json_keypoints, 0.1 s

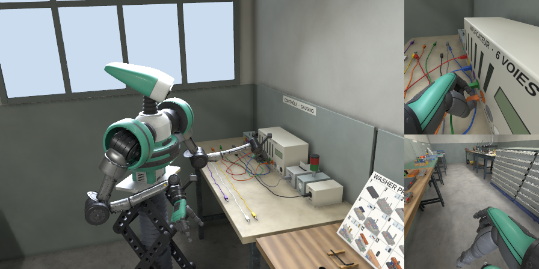R 275 -198 91, 60 0 -80, -1 -100 -1, 72, tips 15 -12 123, 15 106 124, 6 43 74, -10 40 66, -22 39 60. L 394 665 58, 50 30 -81, 59 -80 6, 0, tips 13 -38 123, 16 -60 125, 7 -45 63, -10 -43 56, -22 -41 51. Base. Camera 753 -1244 850, -36 88 -30, 93 36 -5
{"right": {"points": [203.5, -198.2, 187.2, 275.5, -151.8, 91.5, 274.7, -243.6, 90.5], "thumb": [15.1, -12.3, 123.0], "index": [15.4, 105.5, 123.8], "middle": [6.0, 43.5, 74.3], "ring": [-9.8, 40.2, 66.3], "little": [-21.5, 38.6, 59.9]}, "left": {"points": [334.3, 629.1, 155.2, 400.1, 657.2, 58.4, 388.3, 673.3, 57.1], "thumb": [12.8, -38.1, 122.6], "index": [15.6, -59.7, 125.0], "middle": [6.9, -45.0, 62.9], "ring": [-10.0, -43.4, 55.8], "little": [-21.7, -41.4, 51.1]}, "base": [0.0, 0.0, 0.000]}

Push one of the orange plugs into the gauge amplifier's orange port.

{"right": {"points": [205.1, -196.6, 187.3, 277.0, -150.6, 91.4, 276.2, -242.0, 90.5], "thumb": [14.9, -12.0, 123.1], "index": [15.6, 105.6, 124.2], "middle": [6.0, 43.5, 74.2], "ring": [-9.8, 40.2, 66.2], "little": [-21.3, 38.6, 59.9]}, "left": {"points": [339.9, 632.4, 152.7, 406.6, 660.2, 56.3, 394.7, 676.4, 54.9], "thumb": [25.0, -78.6, 97.8], "index": [26.7, -15.3, 96.0], "middle": [6.8, -45.1, 62.4], "ring": [-10.4, -43.0, 55.7], "little": [-21.3, -41.4, 51.1]}, "base": [0.2, 0.1, 0.000]}
